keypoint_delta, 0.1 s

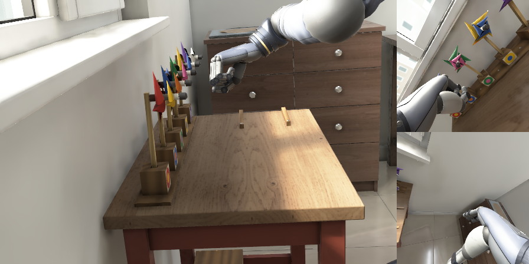R 378 -26 1610, 0 100 0, -76 0 65, 96, tips 15 -12 123, 21 106 124, 4 106 125, -13 107 122, -28 104 102. L 30 248 1089, -31 92 -23, 95 29 -15, 0, tips 35 -65 102, 21 -42 64, 5 -41 65, -10 -38 58, -22 -37 55. Base. Camera 393, -2 29 96, 100 8 0

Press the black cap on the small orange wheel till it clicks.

R499500500500500499500500499t500500500 L493501449501500499501500499t500500500i500500500m500500499r500501500l500500500
